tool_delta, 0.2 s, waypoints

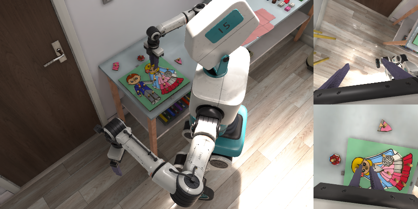R -43 1249 1111, -1 100 0, 67 0 -74, 27. L -156 1038 410, 0 100 0, 28 0 96, 128. Base. Camera 1304, -2 84 54, 100 2 0

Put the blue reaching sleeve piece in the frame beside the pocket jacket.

R532480498500502491500 L500500500
